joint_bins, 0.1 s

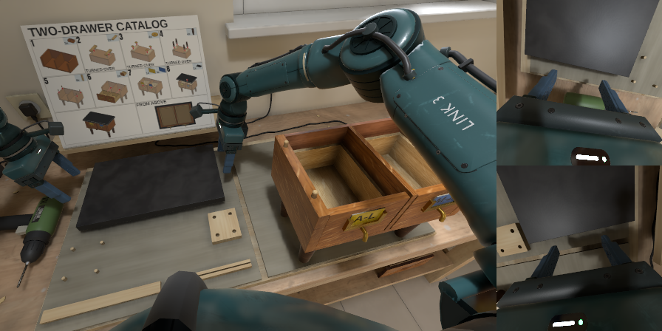R joints 101 8 -136 57 139 -55 -61, 585 -69 94, 0 21 -98, 100 1 0, 80. L joints 84 42 -98 55 108 -76 -81, 583 326 97, 0 -25 -97, -100 0 0, 80. Torso joints 490. Base. Head -14 45. Camera 108 -20 540, 69 -17 -71, -24 -97 0

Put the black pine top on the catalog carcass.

128 128 128 128 128 128 128 185 128 128 128 128 128 128 128 185 128 128 128 128 128 128
